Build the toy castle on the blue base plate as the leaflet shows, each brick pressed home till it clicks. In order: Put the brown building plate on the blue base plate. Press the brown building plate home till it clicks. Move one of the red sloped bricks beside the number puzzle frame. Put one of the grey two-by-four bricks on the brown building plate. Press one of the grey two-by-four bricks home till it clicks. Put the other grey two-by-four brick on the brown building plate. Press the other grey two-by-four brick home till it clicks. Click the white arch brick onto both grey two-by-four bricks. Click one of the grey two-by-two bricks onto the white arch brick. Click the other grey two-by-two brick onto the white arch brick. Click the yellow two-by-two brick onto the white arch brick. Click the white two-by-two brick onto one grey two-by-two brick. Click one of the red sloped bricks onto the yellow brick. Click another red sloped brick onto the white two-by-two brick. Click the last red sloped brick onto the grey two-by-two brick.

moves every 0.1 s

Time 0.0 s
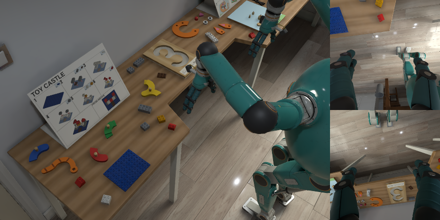C551 R610720523499600500425500433126t500425646i512574647m488574647e666677570 L536728451500600500575500566126t500575645i512426647m488426647e567671383

hold
B503500501
B511501503
B521502507
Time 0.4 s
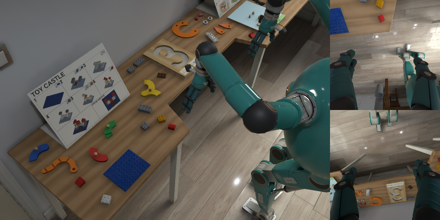C551 R608720524499600501426500433126t500425646i512574647m488574647e664676571 L535728452499600500575500567126t500575645i512426647m488426647e566671384

B532504511
B542505514
B551506516
B557506518
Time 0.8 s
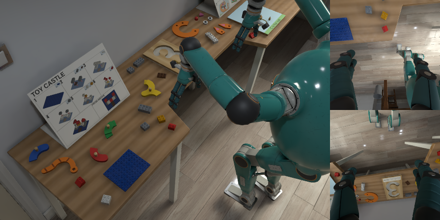C551 R591720534499600500429500430126t500425646i512574647m488574647e647676582 L520728459500600500572500570126t500575645i512426647m488426647e557671391

B562507521
B565507522
B567508522
B566508521
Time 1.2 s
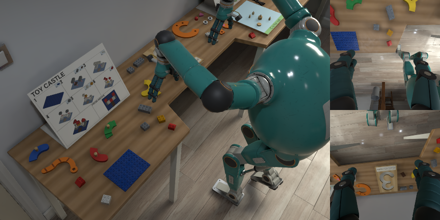C551 R567720546499600500433500426126t500425646i512574647m488574647e618676598 L501728467500600500567500574126t500575645i512426647m488426647e540671402

B564508521
B562507521
B556506519
B549505516
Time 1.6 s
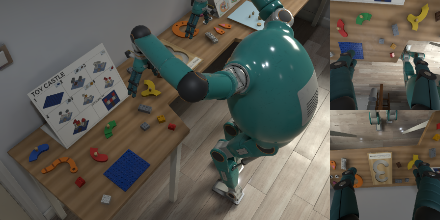C551 R541720557499600500438500422126t500425646i512574647m488574647e589676612 L480728474500600500563500578126t500575645i512426647m488426647e523671412

B540504513
B530503510
B520502507
B510501503
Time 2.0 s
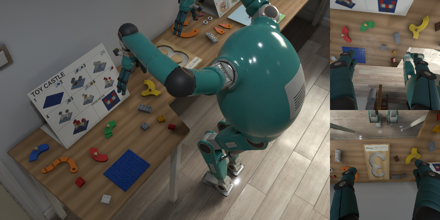C551 R527720562500600500440500420126t500425646i512574647m488574647e573677619 L469728477500600500560500580126t500575645i512426647m488426647e514671417

hold
hold
hold
hold
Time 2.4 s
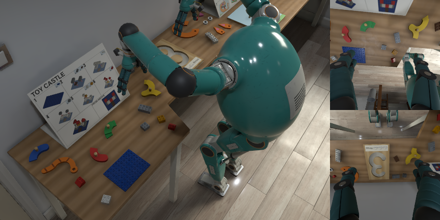C551 R527720562499600500440500420126t500425646i512574647m488574647e573676619 L469728477500600500560500580126t500575645i512426647m488426647e513671417

hold
hold
hold
hold
R500495500e495506501 L500495500e498500497
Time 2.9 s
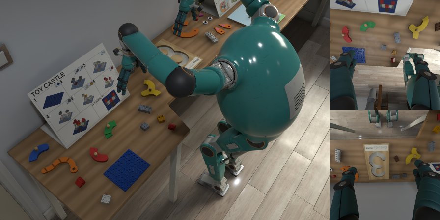C551 R527720562499600500440500420126t500425646i512574647m488574647e573677619 L469728477500600500560500580126t500575645i512426647m488426647e513671417

R501486499501500501500e490509500 L501486500501500501500e495498494
R501477498e490504498 L501477499e493494492
R501474498e493498495 L501474499e490493493
R501477500500500500500e496497494 L500477500e486497494
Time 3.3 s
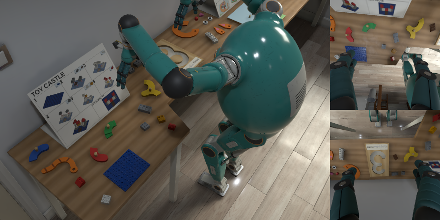C551 R528710561498600501440500420126t500425646i512574647m488574647e569678618 L469718477499600501560500580126t500575645i512426647m488426647e511669414

R499483501e499498495 L499483501e481506495
R498494501499500499500e498504496 L499493501499500499500e477517497
R498503501e496511498 L499502501
hold
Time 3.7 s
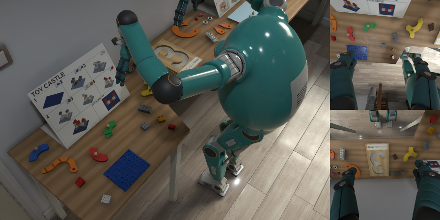C551 R527708562499600500440500420126t500425646i512574647m488574647e568679617 L469716477500600500560500580126t500575645i512426647m488426647e503674412

hold
hold
hold
L499501500
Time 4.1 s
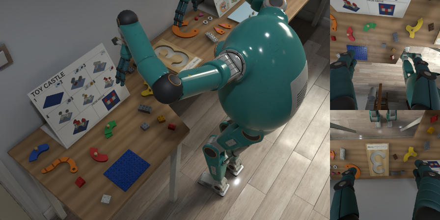C551 R527708562499600500440500420126t500425646i512574647m488574647e568680617 L469715477500600500560500580126t500575645i512426647m488426647e503674413

L499502501500499500500
L499505503501498499500
L498509506502497499500
L497514508503495498500
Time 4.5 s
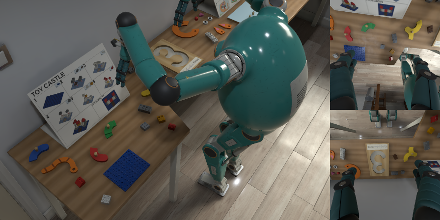C551 R527708562499600500440499420126t500425646i512574647m488574647e568680617 L468719479501600502557498582126t500575645i512426647m488426647e501676413

L496517511503493498500e490514503
L497520515503492497500e488515505
L498523520504493497500e487515507
L499526523504492496500e486516509
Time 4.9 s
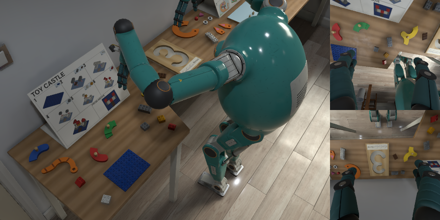C551 R527708562499600500440500420126t500425646i512574647m488574647e568680617 L467727485505600507549492587126t500575645i512426647m488426647e496683415

L501527527503491496500e484517512
L503529531502492496500e482517516
L506529535502492496500e481515519
L510529537502493497500e482513523
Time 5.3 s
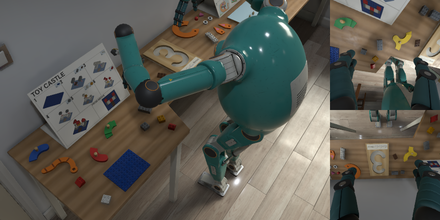C551 R527707562499600500440500420126t500425646i512574647m488574647e568679617 L469741500510599511535486593126t500575645i512426647m488426647e489690422

L513529539501494497500e482510526
L516526539500494498500e482508531
L518526539499494499500e483505533
L519523536498495499500e485501534
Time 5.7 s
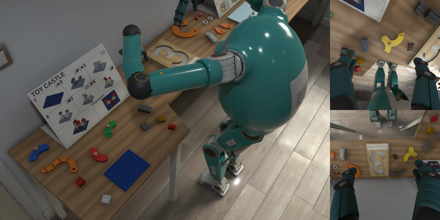C551 R527707562499600500440500420126t500425646i512574647m488574647e568680617 L476752517512599511527486595126t500575645i512426647m488426647e481694435

L520521533497496500500e487497534
L520520529497497502500e489496535
L519518525497497503500e492492532
L517516520497497503500e495489531
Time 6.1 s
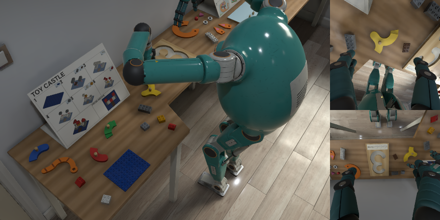C551 R527707562499600500440500420126t500425646i512574647m488574647e568680617 L484761529509599506522492597126t500575645i512426647m488426647e476692450

L514514517497498504500e497487530
L512513513497498504500e498488527
L509511509497498504500e499490523
L507508507498499503500e500491519
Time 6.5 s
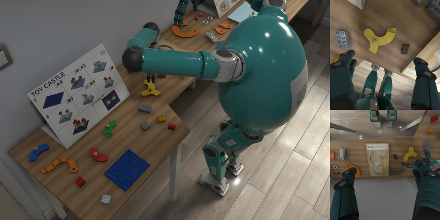C551 R527708562499600500440500420126t500425646i512574647m488574647e568680617 L488766534504600502520497598126t500575645i512426647m488426647e475687462

L505506505498499503500e501491516
L504505503498499503500e500494510
L502502502e500497505
Le500499502
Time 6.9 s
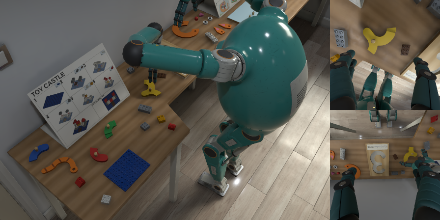C551 R527708562499600500440500420126t500425646i512574647m488574647e568680617 L490768535500600500518500598126t500575645i512426647m488426647e475685467

hold
hold
hold
hold
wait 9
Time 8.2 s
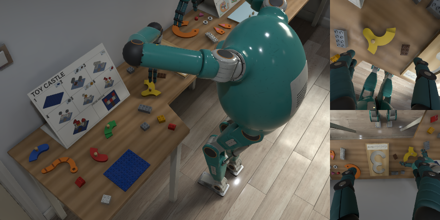C551 R527707562499600500440499420126t500425646i512574647m488574647e568680617 L490768535500600500519500598126t500575645i512426647m488426647e475684467

R504507505t500508500i500492500m500492500e507499507 L501501502t500492500i500509500m500509500
R510515511500501499500t500512500i500488500m500488500e516497515 L502503504t500488500i500512500m500512500
R517525519t500511500i500489500m500489500e528494523 L502503505t500489500i500511500m500511500
R523532524500502500500t500509499i500490499m500490499e537494527 L502502505t500491499i500511499m500511499
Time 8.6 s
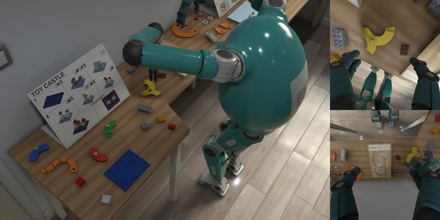C551 R531714566500600500439500421110t500436646i512563647m488563647e574678622 L490769537500600500519500598110t500564646i512437647m488437647e475685468

R526537527500503500500t500507500i500489500m500489500e539506530 L502502505t500493500i500511500m500511500
R527540528499503500500t500506500i500489500m500489500e537517528 L502504505t500494500i500511500m500511500
R527540529t500506500i500488500m500488500 L502505506t500494500i500512500m500512500
R527539529500503500500t500507500i500489500m500489500 L502505508t500493500i500512497m500512497
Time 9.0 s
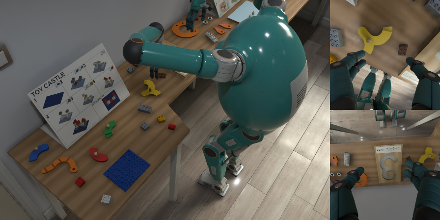C551 R543731578499600500436499423089t500444646i512550647m488550647e591684634 L491770539500600500519500598089t500556646i512450647m488450647e475686471

R527540528500503499500t500507500i500489500m500489500 L504507509t500492500i500512492m500512492
R526539528500503499500t500508500i500488500m500488500 L504508510t500492500i500513486m500513486
R526539528500503500500t500508500i500488500m500488500 L504508511t500491498i500511487m500511487
R527539528500503500500t500509500i500488500m500488500 L504508511t500491494i500503493m500503493
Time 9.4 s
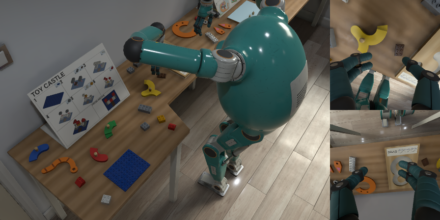C551 R554748591500600500433500426067t500453646i512536647m488536647e609693642 L493773543500600500519500598063t500547645i512467634m488467634e475688476

R527540528500503500500t500509500i500495500m500495500 L504508511t500491490i500503496m500503496
R527540529500504500500t500509500i500495500m500495500 L504508511t500490487i500503499m500503499
R528537529500504500500t500512500 L504509511t500489490i500499500m500499500
R531535529501503500500t500502499i500496499m500496499 L503510510t500494499i500503499m500503499
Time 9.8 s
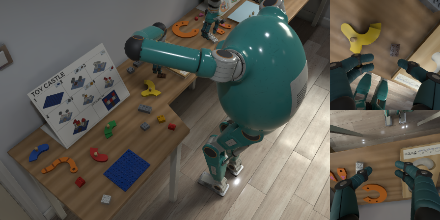C551 R566765603500600500429500430049t500464646i512529647m488529647e628698644 L494777548500600500519500598046t500533632i512470631m488470631e475691482

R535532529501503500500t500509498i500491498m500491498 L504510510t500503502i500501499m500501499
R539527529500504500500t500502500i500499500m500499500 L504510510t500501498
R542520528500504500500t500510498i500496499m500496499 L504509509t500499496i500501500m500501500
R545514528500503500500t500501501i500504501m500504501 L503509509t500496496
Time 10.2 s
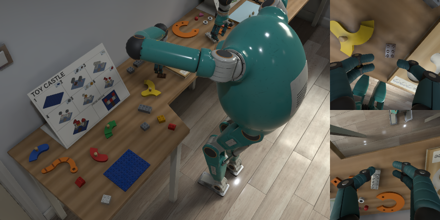C551 R582777616500600500426500433038t500470645i512525646m488525646e648694640 L496781552500600500519500598044t500533631i512471630m488471630e476694487

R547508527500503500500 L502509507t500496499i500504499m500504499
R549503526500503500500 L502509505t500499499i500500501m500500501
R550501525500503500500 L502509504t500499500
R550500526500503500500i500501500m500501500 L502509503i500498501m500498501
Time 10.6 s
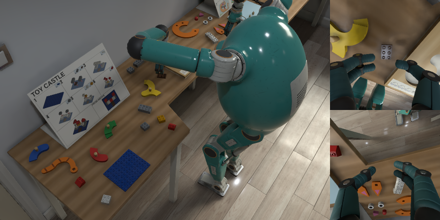C551 R603779627500600500423500436040t500470646i512528647m488528647e666680629 L497785555500600500519500598041t500530629i512472631m488472631e476697490

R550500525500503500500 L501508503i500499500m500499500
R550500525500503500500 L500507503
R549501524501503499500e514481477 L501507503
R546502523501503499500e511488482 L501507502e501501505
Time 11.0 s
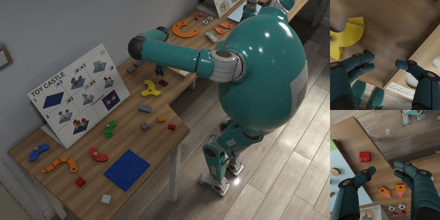C551 R625779638500600500420500440041t500470646i512528647m488528647e673668618 L497789556500600500519500598041t500529630i512471631m488471631e477699492

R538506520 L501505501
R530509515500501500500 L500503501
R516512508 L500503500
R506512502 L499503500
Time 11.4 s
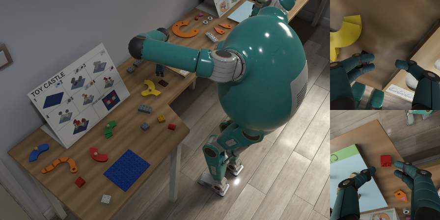C551 R637783644500600500419500441041t500470646i512528647m488528647e675666615 L498790557500600500519500598041t500529630i512471631m488471631e477699493

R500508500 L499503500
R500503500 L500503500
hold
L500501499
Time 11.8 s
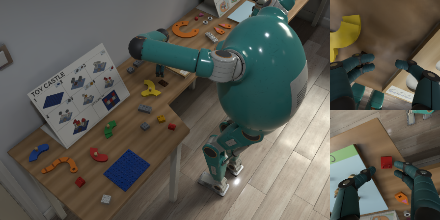C551 R638785644500600500419500441041t500470646i512528647m488528647e674668616 L498791557500600500519500598041t500529630i512471631m488471631e477700493

hold
hold
hold
L500493500500503500500t500498499i500501499m500501499
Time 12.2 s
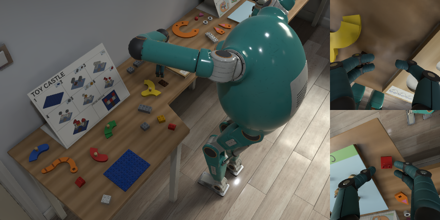C551 R638785644500600500419500441041t500470646i512528647m488528647e674668616 L498791556500600500519500598041t500529630i512471631m488471631e477700493

L501485498500507501500t500496499i500503499m500503499
L502478494500512501500t500499500i500501500m500501500
L503476488500516500500t500498500i500502500m500502500
L504482482500517499500t500501500i500500501m500500501
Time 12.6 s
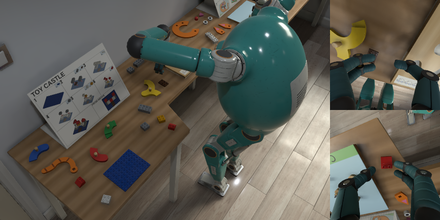C551 R638785644500600500419500441041t500470646i512528647m488528647e674667616 L498783554499600500534500594037t500527629i512473630m488473630e476695489

L506491477500517499500t500501500
L507501474500518500500
L506508475500518500500
L505516482500515500500
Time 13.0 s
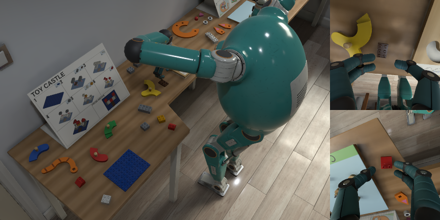C551 R638785644500600500419500441041t500470646i512528647m488528647e674668616 L501783542500600501560500580038t500528629i512473631m488473631e475693481

L502522489499511500500
L501520495499506500500
L500512499e500504503
L500506500
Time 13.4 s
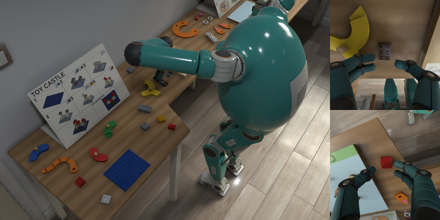C551 R638785644500600500419500441041t500470646i512528647m488528647e674668616 L501791541500600500566500575038t500528629i512473631m488473631e474697481

L500502500500500500500
hold
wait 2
L499505500
L499511500500499500500
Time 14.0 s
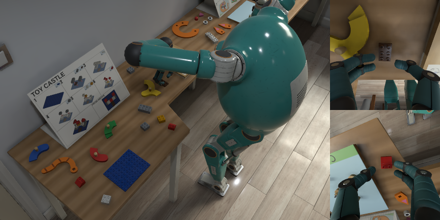C551 R638785644500600500419500441041t500470646i512528647m488528647e674668616 L501792540500600500566500575038t500528629i512473631m488473631e474698481

L499516500
L500517500
L500515500
L500511500
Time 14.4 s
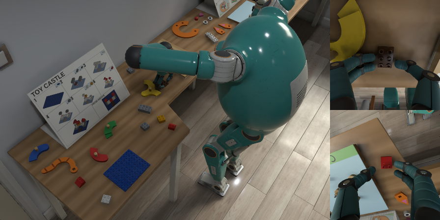C551 R638785644500600500419500441041t500470646i512528647m488528647e674668616 L501799541500600500566500576038t500528629i512473631m488473631e474702482

L500506500
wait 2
L501502500
L501501500t500496500i500504500m500504500
Lt500495500i500505500m500505500
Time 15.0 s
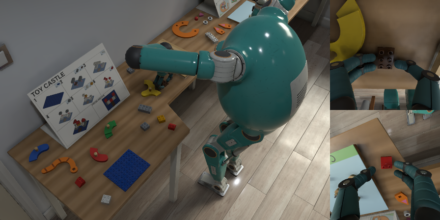C551 R638785644500600500419500441041t500470646i512528647m488528647e674668616 L501799540499600500565501576035t500526629i512475630m488475630e474703483

hold
Lt500497500i500505500m500505500
Lt500500501i500504500m500504500
Lt500502500i500500501m500500501
Lt500500499i500501499m500501499
Lt500498498
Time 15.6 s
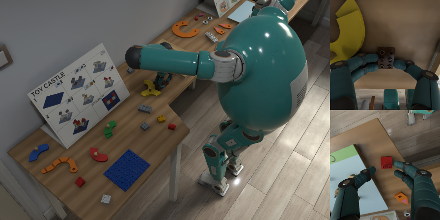C551 R638785644500600500419500441041t500470646i512528647m488528647e674668616 L501799541500600500565500576029t500525629i512479630m488479630e474703482

Lt500496498i500502499m500502499
Lt500496500
Lt500497500
hold
Li500503500m500503500
L500500500
L500498500
L500496500
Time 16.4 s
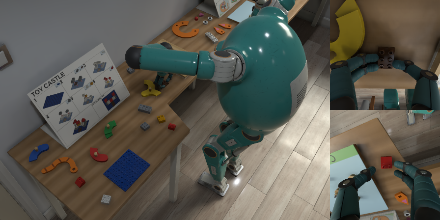C551 R638785644500600500419500441041t500470646i512528647m488528647e674668616 L501799541500600500565500576027t500523629i512479630m488480630e474703482

L500493500
L500490500
L499484499t500496499i500503499m500503499
L498479495
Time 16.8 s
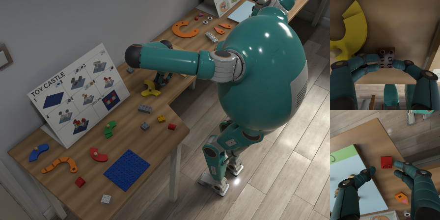C551 R638785644500600500419500441041t500470646i512528647m488528647e674668616 L501795540500600500565500576026t500523629i512480630m488480630e474700481

L495478480e498480476
L492480464e498479460
R500500499 L490487454e500484450
L489494449500499499500e504489447
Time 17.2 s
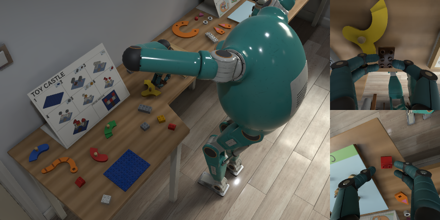C551 R638785644500600500419500441041t500470646i512528647m488528647e674667617 L498786527499600500566500576026t500523630i512480630m488480630e474692466

L488498448
L488500449
L489500448
L489500449
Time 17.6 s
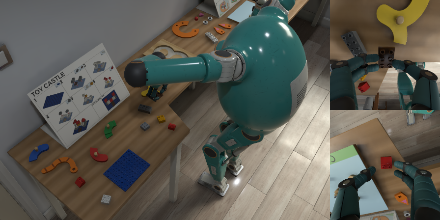C551 R638785644500600500419500441041t500470646i512528647m488528647e674668617 L493786505500600500565500576026t500523630i512480630m488480630e479689442

L488500449500499500500
L488500449
L488500449
L488501449
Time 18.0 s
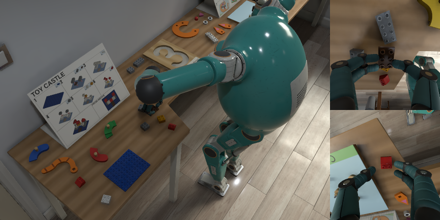C551 R638785644500600500419500441041t500470646i512528647m488528647e674667617 L488786485500600501564500577026t500523630i512480630m488480630e491685420

L488500450499499501500
L488500450
L488500450
L487501449e534493476
